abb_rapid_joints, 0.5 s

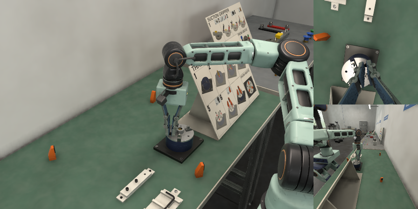R joints 67 70 98 110 112 -90 -72, 465 -74 935, 0 1 -100, 90 44 1, 8. Torso joints 295. Base. Camera -5 614 1573, 51 -67 -54, -79 -61 0
MoveAbsJ [67.3,69.6,98.1,109.8,112.1,-89.9,-71.9], vmax, fine, tool0;
g_MoveTo 7.7;
Set_torso [295.2];
Set_base [0.0,0.0,0.0];

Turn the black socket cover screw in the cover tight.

MoveAbsJ [68.1,60.1,91.2,110.0,118.7,-81.1,-9.8], vmax, fine, tool0;
g_MoveTo 0.0;
Set_base [0.1,-0.1,0.0];
